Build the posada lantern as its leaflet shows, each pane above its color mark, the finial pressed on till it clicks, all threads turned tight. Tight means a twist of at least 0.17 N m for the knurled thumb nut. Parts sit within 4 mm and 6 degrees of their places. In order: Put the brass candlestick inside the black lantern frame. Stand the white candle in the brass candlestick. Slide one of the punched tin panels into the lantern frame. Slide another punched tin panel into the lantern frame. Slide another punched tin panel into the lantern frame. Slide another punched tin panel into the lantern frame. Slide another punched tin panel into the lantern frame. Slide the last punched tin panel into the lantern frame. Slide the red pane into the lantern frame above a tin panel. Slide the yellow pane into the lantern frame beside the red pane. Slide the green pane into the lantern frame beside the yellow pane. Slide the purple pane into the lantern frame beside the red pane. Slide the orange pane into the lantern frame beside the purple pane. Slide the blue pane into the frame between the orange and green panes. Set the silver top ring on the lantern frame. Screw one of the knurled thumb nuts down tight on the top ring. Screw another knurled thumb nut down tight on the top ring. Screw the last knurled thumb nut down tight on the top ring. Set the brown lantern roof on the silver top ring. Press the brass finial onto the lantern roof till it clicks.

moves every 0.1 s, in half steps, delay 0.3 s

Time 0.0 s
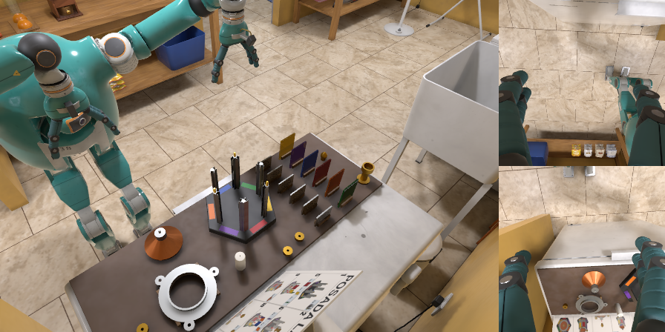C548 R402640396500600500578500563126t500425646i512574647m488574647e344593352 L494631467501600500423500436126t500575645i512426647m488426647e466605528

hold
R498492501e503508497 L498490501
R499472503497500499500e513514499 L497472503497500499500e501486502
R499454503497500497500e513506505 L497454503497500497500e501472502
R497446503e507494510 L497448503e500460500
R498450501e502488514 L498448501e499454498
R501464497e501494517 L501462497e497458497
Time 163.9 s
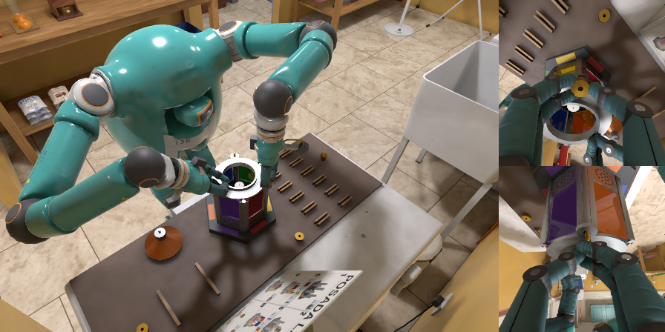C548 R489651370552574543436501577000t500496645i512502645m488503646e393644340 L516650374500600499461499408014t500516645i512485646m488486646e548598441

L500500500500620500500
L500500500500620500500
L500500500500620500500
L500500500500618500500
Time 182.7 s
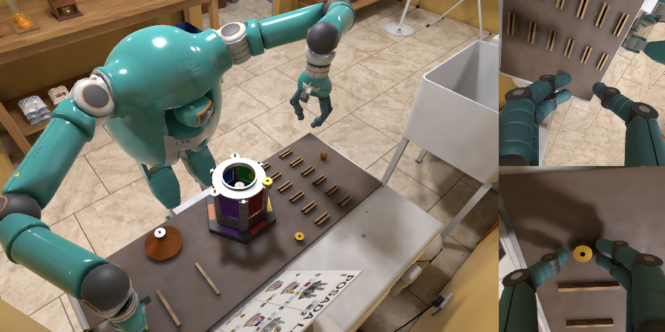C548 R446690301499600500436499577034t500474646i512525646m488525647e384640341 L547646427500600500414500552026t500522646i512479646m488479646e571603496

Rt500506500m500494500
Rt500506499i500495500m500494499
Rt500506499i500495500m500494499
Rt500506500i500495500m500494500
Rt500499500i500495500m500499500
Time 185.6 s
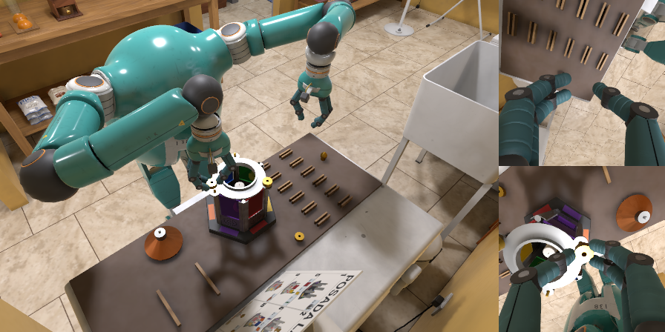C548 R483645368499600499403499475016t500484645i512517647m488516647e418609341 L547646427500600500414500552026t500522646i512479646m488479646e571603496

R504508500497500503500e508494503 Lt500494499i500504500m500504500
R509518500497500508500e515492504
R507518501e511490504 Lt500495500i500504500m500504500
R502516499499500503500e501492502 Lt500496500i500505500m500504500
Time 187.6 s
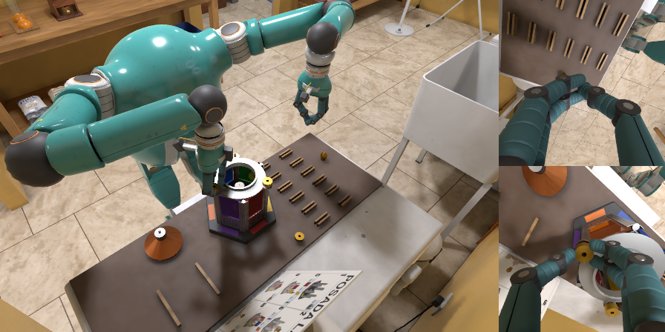C548 R483651368497600499539502592016t500484645i512517647m488516647e415599343 L547646427500600500415500552000t500502644i512497646m488497645e571603496

R500502500497614499500e493482508 Li500501499
R500502500497614499500 Lt500499499i500501499m500501500
R500502500497614499500
R500502500499614498500
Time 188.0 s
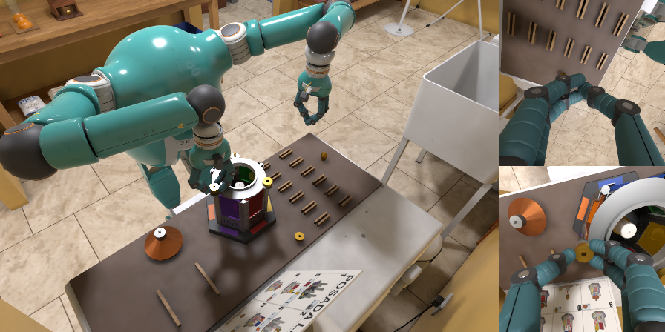C548 R483651368498600499595502532015t500484645i512516646m488516646e414595344 L547646427500600500414500552000t500504645i512496646m488495646e571603496

R502502499499614498500
R502502499499616498500
R503502501497614499500 Lt500498500i500502500
R503502501498614501500
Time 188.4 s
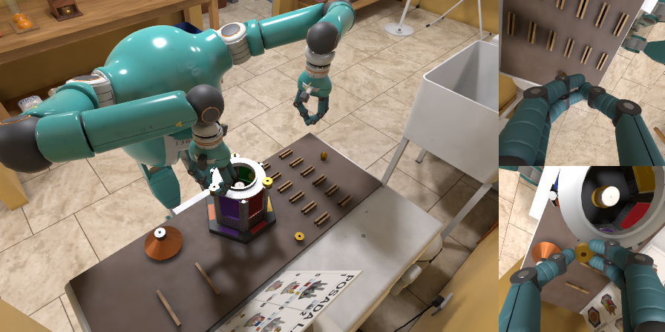C548 R483651368499600500587501451015t500483645i512516646m488516646e413593345 L547646427500600500414500552000t500504644i512496646m488495646e571603496

R502502499500614500500e500480509
R504502498499614498500 Li500502499
R504502498499612498500
R504502498501612497500e499478512 Li500502499
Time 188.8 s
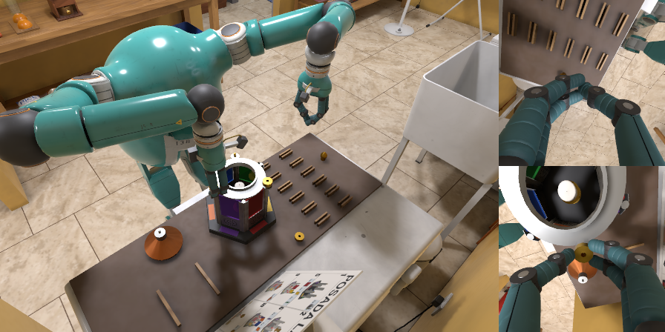C548 R483651369499600500521500402015t500483645i512516646m488516647e413589347 L547646427500600500414500552000t500504645i512496647m488495646e571603496

R504502498502614499500e498470516
R504502498500606500500
R504502498500566500500
R502502499499524498500
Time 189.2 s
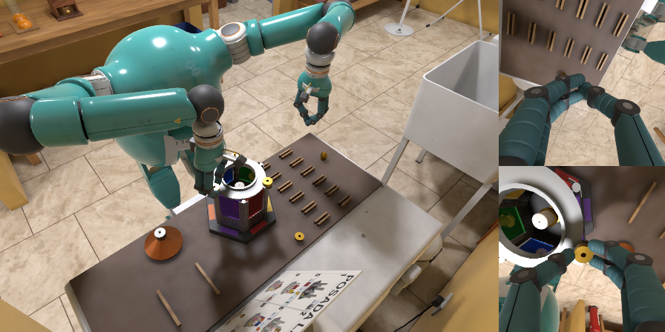C548 R484651369500600500441500419015t500483645i512516646m488516647e412584349 L547646427500600500415500552000t500504645i512496646m488495646e571603496

Rt500512496i500492497m500489496
R502502499500500500500
hold
hold
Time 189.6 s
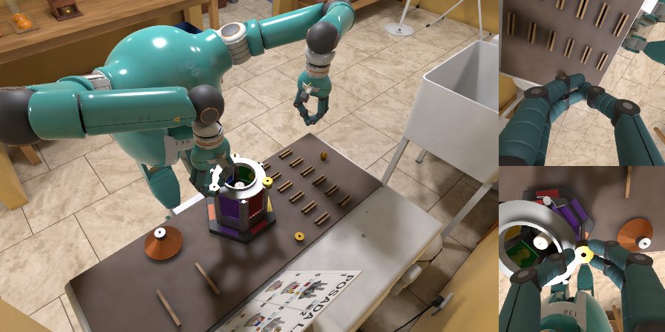C548 R484651368500600500420500440015t500483645i512516646m488516647e412583350 L547646427500600500414500552000t500504645i512496646m488495646e571603496

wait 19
R501500497500496500500t500507498i500495499m500493498 L486498484494504507500
R501498497500492500500t500501500i500499500m500499500 L467496467488510517500e501502493
R501498497500482500500t500499500i500501500m500501500 L450494452480514524500e502504490
R499498498500464500500t500498500i500503500m500503500 L439492444473516528500e503508488
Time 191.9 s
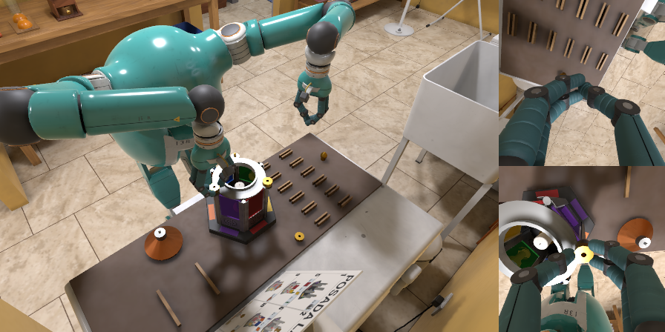C548 R484651368500600500420500440015t500483645i512516646m488516647e412583350 L547646427500600499415500552000t500504645i512496646m488495646e571603496

R499498498500428500500t500497499i500504499m500504499e497512493 L435492439469518529500
R497498499500398500500i500503500 L433492438468518530500
R498496501500384500500t500498499e499514492 L433492438468518530500
R498500501502382499500 L433494438467518528500
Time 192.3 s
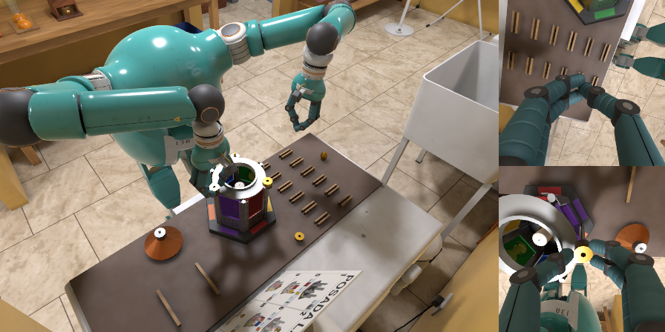C548 R484650368500600500434500425020t500481646i512518646m488518647e412584349 L535644416481597484421495562000t500504645i512496646m488495646e572605492

R500498500500382500500t500499500 L434496438466516526500
R499500498500382500500i500501500e500518491 L436502441470512525500
R500500500500382500500 L448512453477508517500
R500500500500382500500 L462524469486504508500
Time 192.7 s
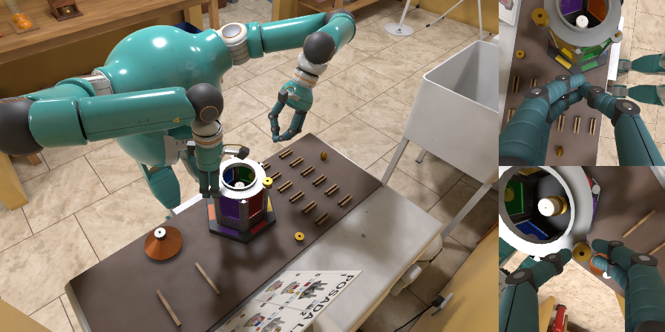C548 R483650368500600500513500401025t500479645i512520646m488521646e412589347 L520642402459585466432496573000t500504645i512496646m488495646e573611487

R499502498500382500500e500520491 L473530479
R499500498500382500500 L482532484
R499500498500382500500e502514495 L489528490
R500502500500380500500 L495522498
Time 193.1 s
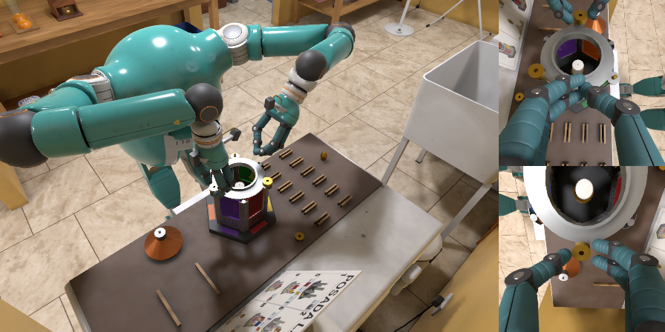C548 R483650368500600500585500447026t500478645i512521646m488521646e412593345 L510645392449575457436500577000t500504645i512496646m488495646e573617482

R500500500500382500500 L498510501
R500500500500382500500e504516494 Lt500496498i500504498m500503499
R501500497500382500500 Lt500490495i500509496m500508497
R501500497500380500500 Lt500484491i500513493m500513494
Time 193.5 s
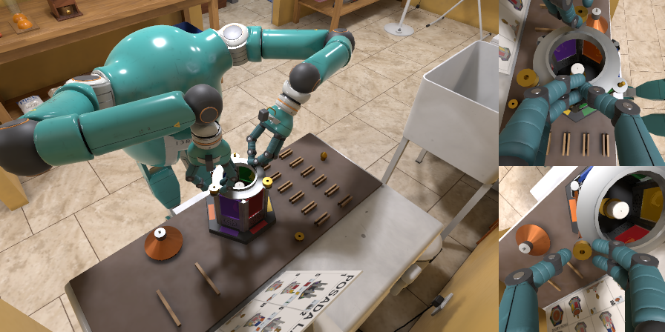C548 R483650368500600500595500531026t500478645i512521646m488521646e413597344 L508650390449574457436501577000t500504645i512496646m488495646e573619480

R502500499500382500500e507514497 Li500513494
R502500499500382500500 L500506500t500487493i500511495m500510495
R503500501499380498500 Lt500487493i500511495m500510495
R500502500500382500500e505516496 Lt500488493
